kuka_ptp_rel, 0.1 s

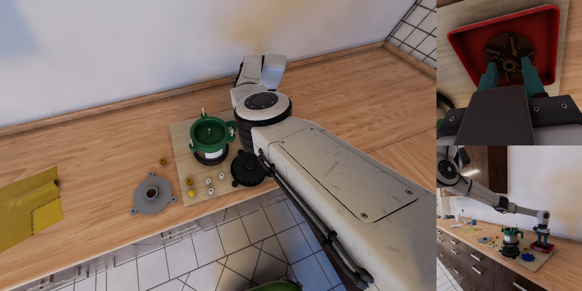R joints -14 69 85 40 -72 -77 -27, 946 -121 54, 0 0 -100, 1 -100 0, 40. Torso joints 589. Base. Head -14 59. Camera 508 178 600, 50 -13 -86, -25 -97 0

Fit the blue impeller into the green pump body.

PTP_REL {A1 -2.31, A2 -0.43, A3 0.73, A4 5.00, A5 0.82, A6 -0.81, A7 -2.76}
